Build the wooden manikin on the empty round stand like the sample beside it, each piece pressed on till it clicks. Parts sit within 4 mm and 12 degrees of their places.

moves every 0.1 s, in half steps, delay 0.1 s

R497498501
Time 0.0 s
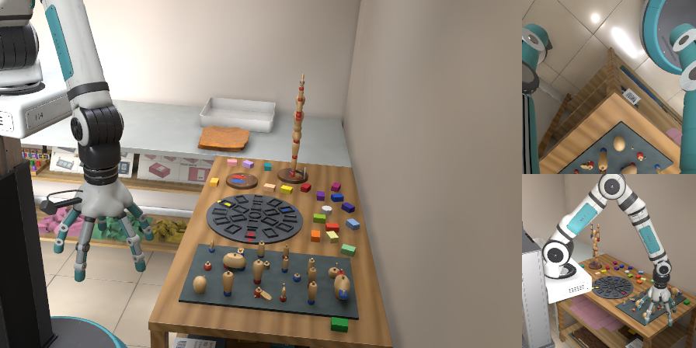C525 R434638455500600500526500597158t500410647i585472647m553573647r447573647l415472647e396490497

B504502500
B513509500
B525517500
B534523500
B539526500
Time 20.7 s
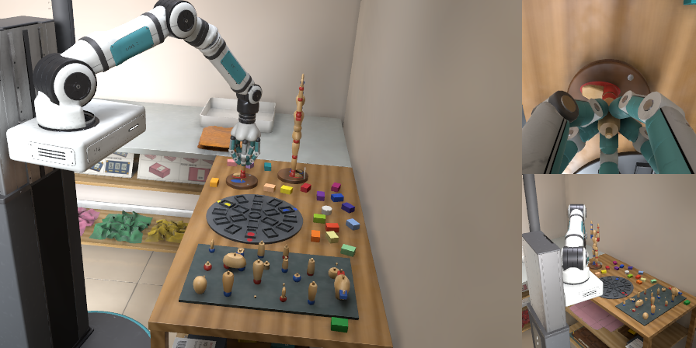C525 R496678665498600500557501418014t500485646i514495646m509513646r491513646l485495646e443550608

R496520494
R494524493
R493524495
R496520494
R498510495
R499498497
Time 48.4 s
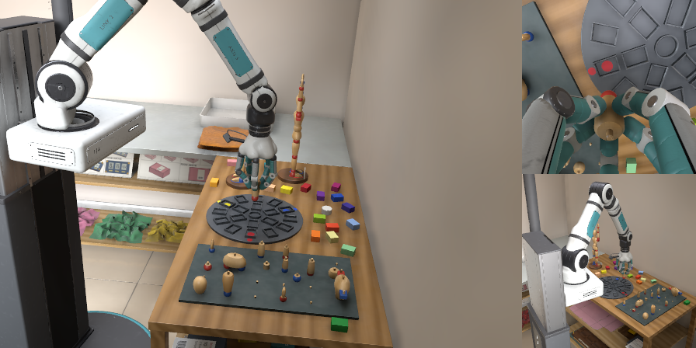C525 R506653575500600499598500519021t500482646i518494646m511515646r489515646l482494646e440513562

R486490603
R486492603
R486494603
R486496603
R488496604
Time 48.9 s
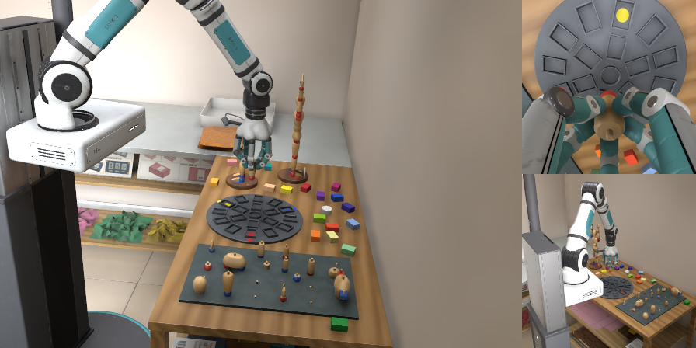C525 R503651604500600499598500519021t500482646i518494646m511515646r489515646l482494646e438515575

R486498603
R486502603
R486504603
R486504603t500511494i484507491r509485490l516507491
R486506603
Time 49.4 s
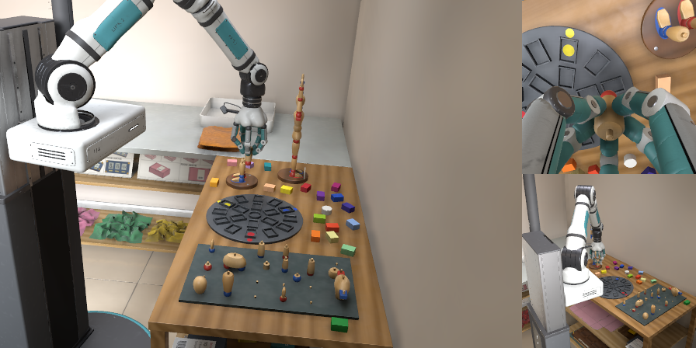C525 R500652633500600499598500519021t500482646i518494646m511515646r489515646l482494646e438522588

R486508603
R486510598
R487512590
R490512574
R493510556
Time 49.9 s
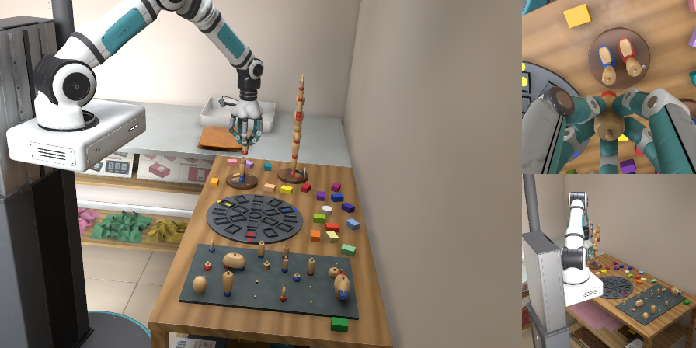C525 R496655661500600499598500519021t500482646i518494646m511516646r489515646l482494646e438534601

R495512531
R495518511
hold
R499502497
hold
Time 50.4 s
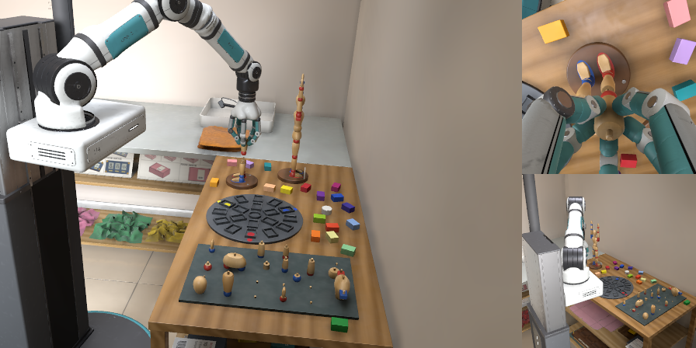C525 R496659666500600500598500520021t500482646i518494646m511516646r489515646l482494646e438537604

hold
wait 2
R496502498501500498500
R495508496
R497508497501500498500
R497508497
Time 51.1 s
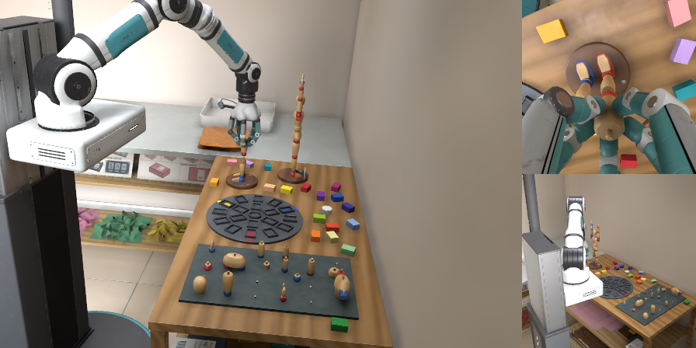C525 R496660665501600500598499520021t500482646i518494646m511516646r489515646l482494646e438538604

R496510498
R496512498
R496514498
R497514497
R495520496
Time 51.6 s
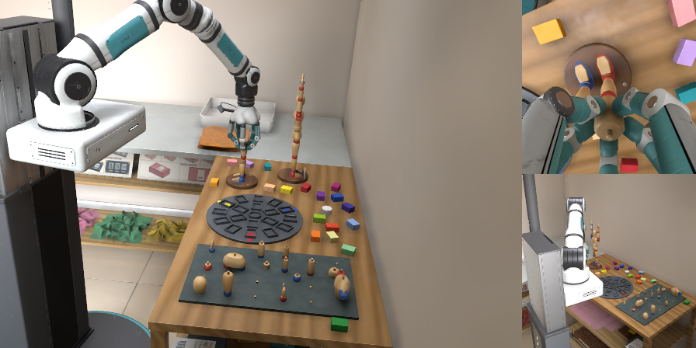C525 R496663665501600501598499519021t500482646i518494646m511516646r489515646l482494646e439539605

R495524496
Ri484505490r510486490l516505490
R495520496
R497508497
R499496497
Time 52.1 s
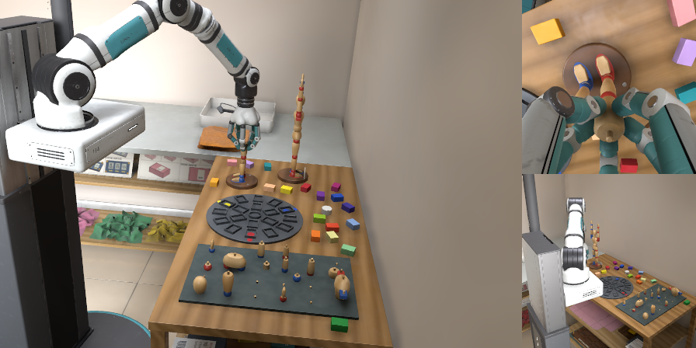C525 R496663665502600501598498519021t500482645i517494645m510516646r489515645l482494645e439539605

R498492499
R498490499
R496488498
hold
R498490499
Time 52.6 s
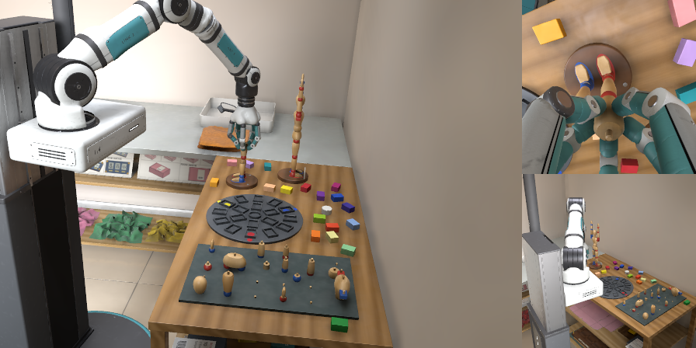C525 R496663665501600500598499520021t500482646i517494645m510516646r489515645l482494645e439539605

hold
Rt500509496i488504494m493489493r508489494l512505494
Rt500503499i496501498m497496498r503496498l504502498
R498492499t500499500i500500499m500501500r500500499l500500499
Ri501500500r500500499l500500499
R496490498m501500499r500500499l500500499
R496478498t500499500i501500500m501500500r500501500l499500500
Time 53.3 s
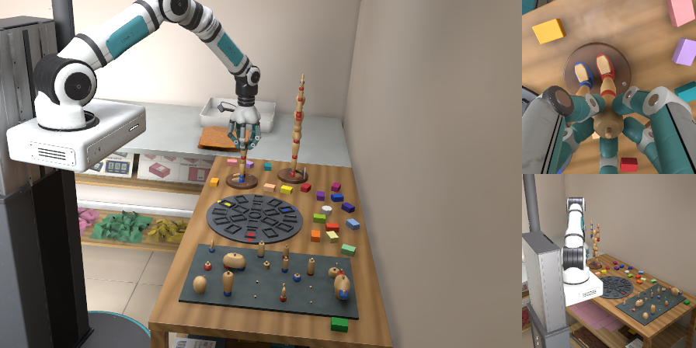C525 R496662666501600501598499520025t500480646i519493646m511517646r488517646l480493646e439538605

R497464497t500497500i503499500m502502500r498502500l498499500
R497454497t500494500i505499500m504505500r497505500l494499500
R498454490i505499500r497504500l495499500
R497464471i504499501r498503501l497499501
R496480444t500498500l499500501
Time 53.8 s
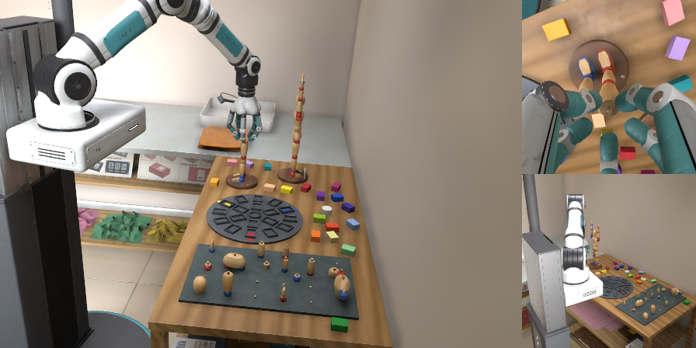C525 R496652664501600501598499520035t500474646i523493646m515521646r485521646l476492646e436531601

R495488415l499500501
R494490397
R493492390
R491496389
R491500389
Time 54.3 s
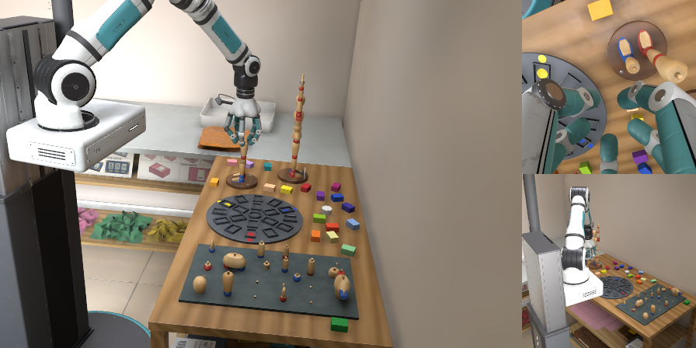C525 R495649639501600501598499519038t500473646i525492647m515522646r484522647l475492647e434519587

R492502388
R492504388497498501500
R493504390
R493506390
R493508390500500500500
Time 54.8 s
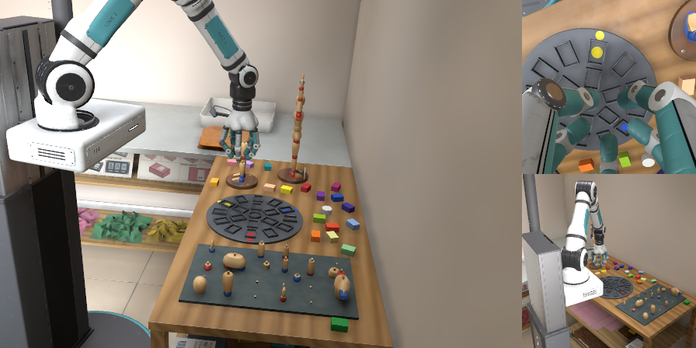C525 R493651609501600500598499520038t500473646i525492647m515522646r484522647l475492647e433511574

R491510389
R493512390
R493512390
R493512390498498499500
R494514388
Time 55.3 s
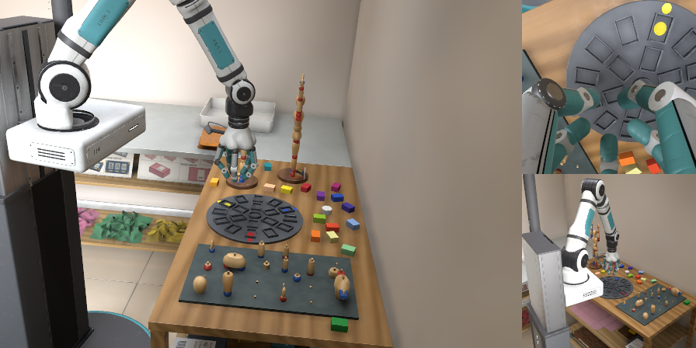C525 R492654579500600501598499521038t500473646i525492647m515522646r484522647l475492647e434509561

R495516389
R495516391
R495518391
R495518391
R497518392497500501500
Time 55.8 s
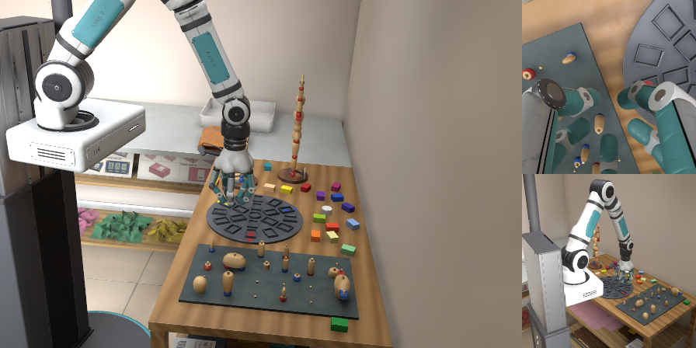C525 R491660546500600501598499521038t500473646i525492647m515522646r484522647l475492647e437510547

R497520390
R497520390
R499520391
R500520393500498500500
R503520397
